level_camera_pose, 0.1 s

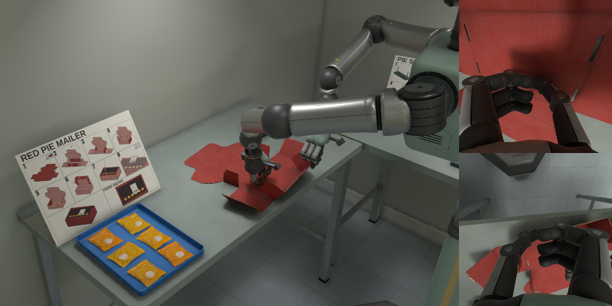R 326 967 1515, -13 98 -17, -60 -21 -77, 0, tips 0 0 145, 23 11 108, 0 11 108, -23 11 108. L 135 1037 1507, 19 93 30, -51 36 -78, 0, tips 0 -3 142, 23 -11 108, 0 -11 108, -23 -11 108. Base. Camera 1051, 1 52 85, 100 -2 0
R581742629487598483440479423000t500500500i500500500m500500500r500500500 L534759627519593530449536422000t500500500i500500500m500500500r500500500 B500500500

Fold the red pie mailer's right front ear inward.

R582747628484598485428478434000t500501500 L534764625519594529449534421029t500538511m500500501
